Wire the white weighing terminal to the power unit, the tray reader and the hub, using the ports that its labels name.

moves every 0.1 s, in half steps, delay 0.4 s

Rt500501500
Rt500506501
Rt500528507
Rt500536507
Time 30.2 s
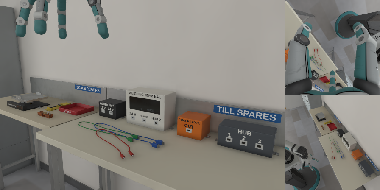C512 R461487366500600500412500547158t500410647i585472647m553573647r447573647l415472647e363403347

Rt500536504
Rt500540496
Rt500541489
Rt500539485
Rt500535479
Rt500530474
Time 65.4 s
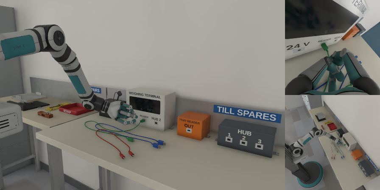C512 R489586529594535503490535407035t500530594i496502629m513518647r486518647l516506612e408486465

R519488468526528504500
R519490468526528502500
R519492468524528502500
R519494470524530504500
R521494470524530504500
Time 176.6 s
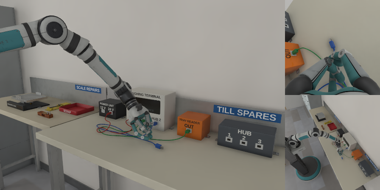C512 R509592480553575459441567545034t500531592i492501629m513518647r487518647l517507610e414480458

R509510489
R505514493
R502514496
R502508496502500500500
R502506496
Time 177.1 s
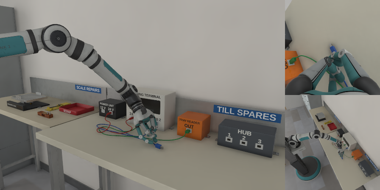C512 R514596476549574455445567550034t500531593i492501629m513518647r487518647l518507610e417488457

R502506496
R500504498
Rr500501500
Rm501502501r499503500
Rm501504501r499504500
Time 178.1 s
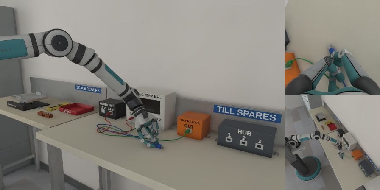C512 R516600475549575455445567551033t500531593i492501629m513517646r487517646l518507610e418491457

Rm494502500r503501500
hold
hold
hold
hold
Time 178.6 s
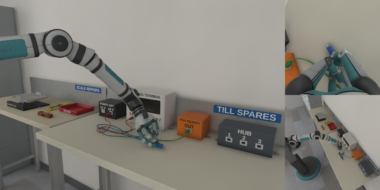C512 R516600475549575455445567551023t500531592i492501629m510509646r491510646l517507610e419491457

R498490498
R498484498
R498476498
R498472498
R498468500
R498474498
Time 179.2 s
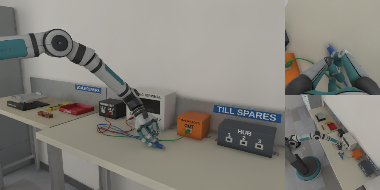C512 R516599475549575455445567551025t500531592i492501629m509511647r490512647l517507610e418491457

R498482498
hold
hold
hold
Rm488485488r510489493
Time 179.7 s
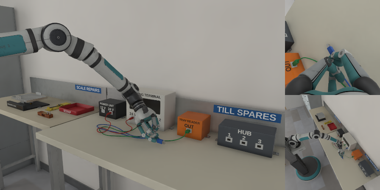C512 R516593475549575455445567551025t500531593i492501629m509511647r490512647l518507610e418486456

hold
Rm489489490r510491494
Rm491500497r510496496
Rm493503499r511496495
Rm494504500r510495495
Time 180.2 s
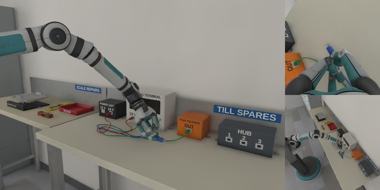C512 R516592475549575455445567551020t500531592i492501629m508505644r490508646l517507610e417485456

Rm494504500
hold
hold
R498474500
R498450500
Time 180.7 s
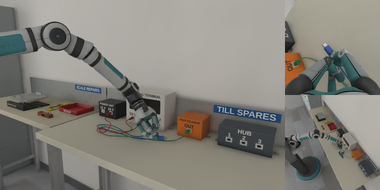C512 R516592475549575455445567551017t500531593i492501629m507502642r490507646l518507610e417485456

R498440498
R498450496
R500468498
hold
hold
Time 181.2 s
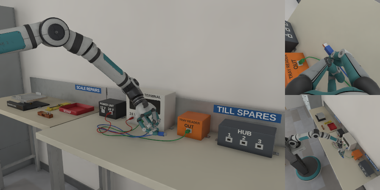C512 R516586475549575455445567551018t500531592i492501629m507503643r490507646l517507610e417482455

hold
B500499500
B499495500
B498486500
B497474500
B496464500
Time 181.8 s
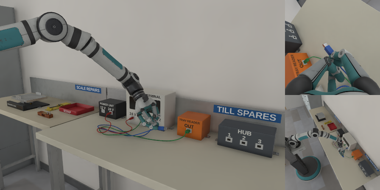C512 R516581475549575455445567551018t500531593i492501629m507503643r490507646l517507610e415477455

B494455500
B493448500
B493443500
B493440500
B492437500
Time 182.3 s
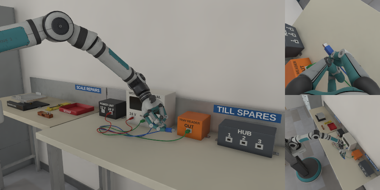C512 R524581470549574455446567551018t500531593i492501629m507503643r490507646l517507610e423477449

B492436500
B492438500
B492442500
B493447500
B494454500
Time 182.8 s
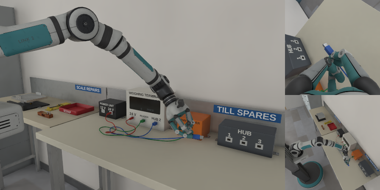C512 R552581450549575455445567551018t500531592i492501629m507503643r490507646l517507610e449477431

B495462500
B496471500
B498481500
hold
hold
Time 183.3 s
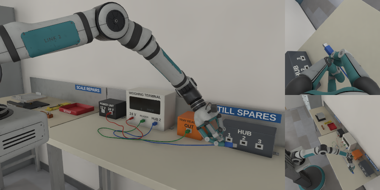C512 R576581433549575455445566551018t500531593i492501629m507503643r490507646l518507610e473477414

hold
hold
hold
hold
hold
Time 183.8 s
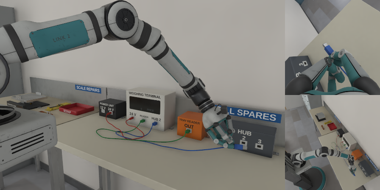C512 R581581430549575455445567551018t500531592i492501629m507503643r490507646l517507610e480477409

hold
R500492502496494498500
R502488504490486499500
R503488508484478499500
R505492510480472500500
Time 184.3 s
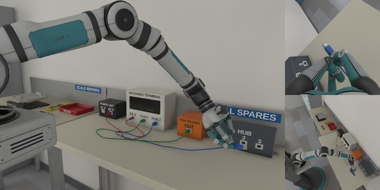C512 R581581429549575455445567551018t500531593i492501629m507503643r490507646l518507610e480477409

R507494509480470498500
R507498509480470498500
R507498509478470498500
R505500510478470498500
R505502510480470498500
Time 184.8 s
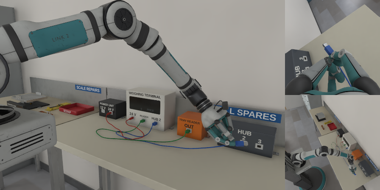C512 R582579431556570455439571535018t500531592i492501629m507503643r490507646l517507610e479477410

R505502512480470498500
R507502509478470498500
R507502509478470498500
R507504509480470498500
R507506511480470498500
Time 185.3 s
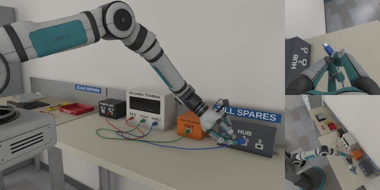C512 R585579434570559460435576499018t500531593i492501629m507503643r490507646l518507610e478477412

R507506511480470498500
R507508509478470498500
R507506509478470498500
R507508511480470498500
R507510511480470498500
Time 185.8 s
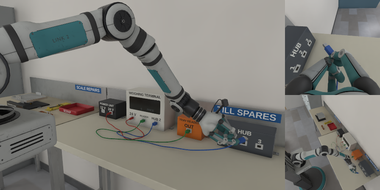C512 R588581438580551470441573467018t500531592i492501629m507503643r490507646l517507610e478478412

R509512511480470498500
R509514513480470498500
R509516513478470498500
R512518517478470500500
R514518519480470500500
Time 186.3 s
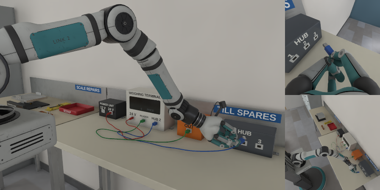C512 R590583442587546484455564438018t500531593i492501629m507503643r490507646l517507610e479479411

R516520521482474498500
R516520523486478497500
R516520525492486499500
R516518523
R509512515
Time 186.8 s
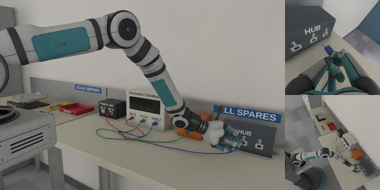C512 R594589447590543499475550417018t500531593i492501629m507503643r490507646l518507610e482483410

R505506508
R500500504
hold
hold
hold
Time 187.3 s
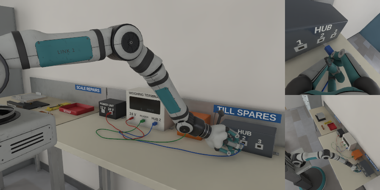C512 R598594453590543504482546413018t500531592i492501629m507503643r490507646l517507610e484492411

hold
R505498506498500500500
R511498513
R509500511
R505498508
R503496506
R503496506
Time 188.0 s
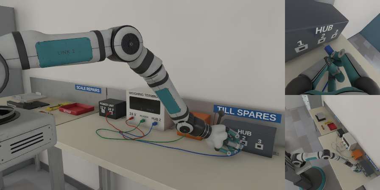C512 R598594453590543504482546413018t500531593i492501629m507503643r490507646l518507610e484493411

R503498506
R503498508
R501496506
hold
hold
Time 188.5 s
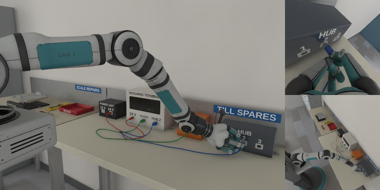C512 R601594456590543503482545412018t500531592i492501629m507503643r490507646l517507610e484496412

hold
R500496504
R503496506
R503496508
R503496510
R503494512i489505485
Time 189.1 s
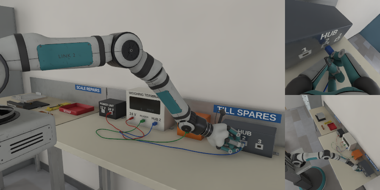C512 R601594457590543503482545412018t500531592i492501629m508504643r491508646l517507610e484497412

R503494514m492500498
Rm492498497r508490493
hold
Rm491496496
Rr507489493
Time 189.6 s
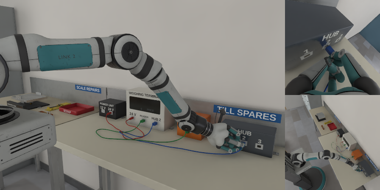C512 R602594458590543503482545412020t500531593i492501629m508505644r492510647l518507610e484498413

hold
R505496510
R505496512
R506494518
R506494518
R505494516
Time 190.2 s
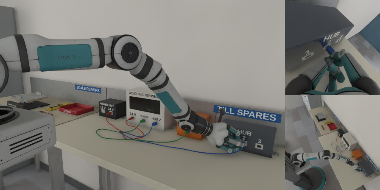C512 R602594459590543503481545412021t500531592i492501629m509507645r492511648l517507610e483499413

hold
hold
R505496508
R504496504
R502498498
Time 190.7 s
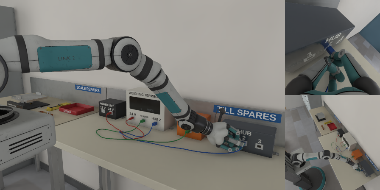C512 R602594460590543502481544412023t500531593i492501629m509508645r492512648l518507610e483500413

R499498492
R499498492
R497498492
Rm492500497r508493494
R496496496m493501498
hold
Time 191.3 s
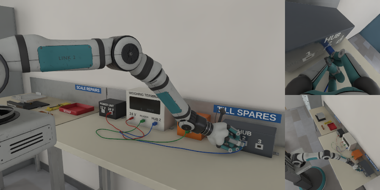C512 R602594459590543503482545412020t500531593i492501629m508505644r491510647l518507610e483499413

hold
hold
R498496504
R501494510
hold
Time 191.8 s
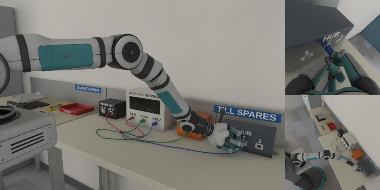C512 R602594458590543504482545412018t500531592i492501629m507503643r490507646l517507611e484498412

hold
Rm493499497r508492493
R500496504
Rm505507500r496505500
Rr494507500
Rm505508500r494507500
Rm505508499r493506499
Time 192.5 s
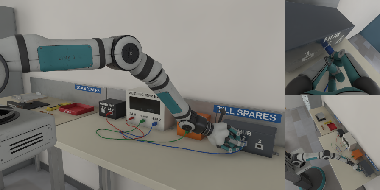C512 R602594459590543503482545412019t500531593i492501629m508505644r491509647l518507610e483499413

Rm505508500r496505500
Rm502505502r500502501
Rm499503503r502500501
Rm498501503r503499501
hold
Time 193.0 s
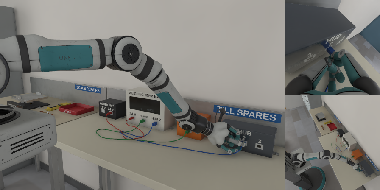C512 R602594460590543504482545412031t500531592i492501629m513513643r485516646l517507610e483500413

hold
R490492499
R478486502
R468480503
R464476501m499500500
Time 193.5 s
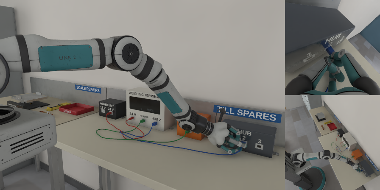C512 R602594460590543504482545412035t500531593i492501629m514519646r486518647l517507610e483499413

R467470489
R472462476
R472452460500500500500
R467442451
R465436449
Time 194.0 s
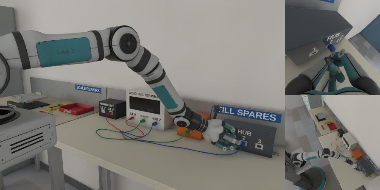C512 R596590460590543504482545412035t500531593i492501629m513518646r487518647l518507610e482493414

R465438451
R470448457
R477458464
R484470475
R488480483
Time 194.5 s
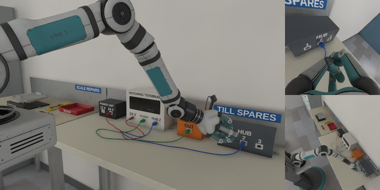C512 R589578451590543504483545412034t500531592i492501629m513518646r487518647l517507610e478473409

hold
R498496496
hold
hold
hold
